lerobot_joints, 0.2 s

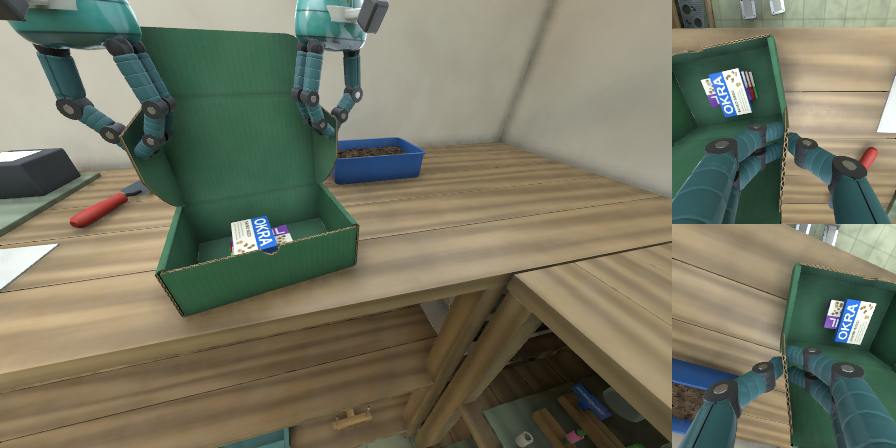R joints 104 55 -89 90 101 -76 -49, 524 -152 182, 7 3 -100, -24 97 1, 0, tips 0 -6 145, 12 8 146, -12 9 146. L joints 92 41 -68 85 87 -91 -39, 523 81 179, 7 -1 -100, 20 98 0, 0, tips 0 7 145, 12 -6 146, -12 -7 146. Torso joints 478. Base. Head -21 34. Camera 191 -32 250, 77 -30 -56, -36 -93 0
{"right_j1.pos": 103.6, "right_j2.pos": 54.7, "right_j3.pos": -89.1, "right_j4.pos": 89.6, "right_j5.pos": 101.1, "right_j6.pos": -76.2, "right_j7.pos": -49.0, "right_grip.pos": 0, "right_thumb_x.pos": 0.0, "right_thumb_y.pos": -5.6, "right_thumb_z.pos": 144.9, "right_index_x.pos": 11.5, "right_index_y.pos": 7.6, "right_index_z.pos": 146.1, "right_middle_x.pos": -11.5, "right_middle_y.pos": 8.8, "right_middle_z.pos": 145.8, "left_j1.pos": 92.1, "left_j2.pos": 41.4, "left_j3.pos": -67.6, "left_j4.pos": 84.8, "left_j5.pos": 86.5, "left_j6.pos": -91.3, "left_j7.pos": -39.3, "left_grip.pos": 0, "left_thumb_x.pos": 0.0, "left_thumb_y.pos": 7.5, "left_thumb_z.pos": 144.9, "left_index_x.pos": 11.5, "left_index_y.pos": -6.0, "left_index_z.pos": 145.6, "left_middle_x.pos": -11.5, "left_middle_y.pos": -6.7, "left_middle_z.pos": 146.3, "t1.pos": 477.9, "forward.pos": 0.0, "left.pos": 0.0, "turn_left.pos": 0.0, "pan.pos": -21.2, "tilt.pos": 34.2}

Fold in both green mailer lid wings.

{"right_j1.pos": 105.7, "right_j2.pos": 53.3, "right_j3.pos": -91.4, "right_j4.pos": 89.5, "right_j5.pos": 101.8, "right_j6.pos": -75.7, "right_j7.pos": -38.2, "right_grip.pos": 0, "right_thumb_x.pos": 0.0, "right_thumb_y.pos": 19.5, "right_thumb_z.pos": 129.0, "right_index_x.pos": 11.5, "right_index_y.pos": -12.5, "right_index_z.pos": 135.9, "right_middle_x.pos": -11.5, "right_middle_y.pos": -11.1, "right_middle_z.pos": 136.0, "left_j1.pos": 93.0, "left_j2.pos": 40.2, "left_j3.pos": -68.1, "left_j4.pos": 84.3, "left_j5.pos": 86.4, "left_j6.pos": -91.6, "left_j7.pos": -29.7, "left_grip.pos": 0, "left_thumb_x.pos": 0.0, "left_thumb_y.pos": -17.8, "left_thumb_z.pos": 129.8, "left_index_x.pos": 11.5, "left_index_y.pos": 11.5, "left_index_z.pos": 136.2, "left_middle_x.pos": -11.5, "left_middle_y.pos": 13.0, "left_middle_z.pos": 135.8, "t1.pos": 477.4, "forward.pos": 0.0, "left.pos": 0.1, "turn_left.pos": 0.0, "pan.pos": -21.2, "tilt.pos": 34.2}
